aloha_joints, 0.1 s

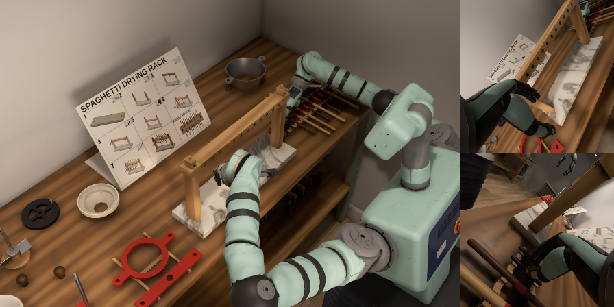R joints 69 51 -28 62 136 -108 -36, 620 -245 49, 1 10 -99, 2 99 10, 15, tips 13 26 104, 18 54 105, 4 54 105. L joints 115 104 -74 128 121 -78 56, 462 260 236, -1 0 -100, -94 35 1, 56, tips 12 -5 104, 18 -74 105, 4 -74 106. Torso joints 144. Base. Camera -93 906 1250, 45 -53 -72, -76 -65 1
[2.003, 1.814, -1.292, 2.234, 2.108, -1.360, 0.981, 0.70, 0.012, -0.005, 0.104, 0.018, -0.074, 0.105, 0.004, -0.074, 0.106, 1.210, 0.883, -0.494, 1.080, 2.379, -1.882, -0.631, 0.19, 0.013, 0.026, 0.104, 0.018, 0.054, 0.105, 0.004, 0.054, 0.105, 0.144, 0.000, 0.000, 0.000]

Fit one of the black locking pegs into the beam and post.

[1.906, 1.988, -1.322, 2.231, 2.183, -1.210, 0.590, 0.70, 0.012, -0.005, 0.104, 0.018, -0.074, 0.105, 0.003, -0.074, 0.105, 1.211, 0.882, -0.495, 1.077, 2.377, -1.882, -0.632, 0.20, 0.013, 0.025, 0.104, 0.018, 0.054, 0.105, 0.004, 0.054, 0.105, 0.144, 0.000, 0.000, 0.000]
